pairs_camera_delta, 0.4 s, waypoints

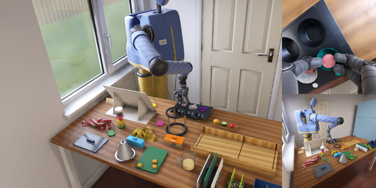R 360 92 2055, 11 88 47, -40 -39 83, 26, tips 0 -27 159, 15 21 161, -15 21 161. Base. Camera 1132, -10 -87 -47

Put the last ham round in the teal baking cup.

position x=-1 y=-3 z=-2 grip=+9 thumb thumb_x=+0 thumb_y=-4 thumb_z=+0 index index_x=+0 index_y=+5 index_z=+0 middle middle_x=+0 middle_y=+5 middle_z=+0 | base forward=+0 left=+0 turn_left=+0.0
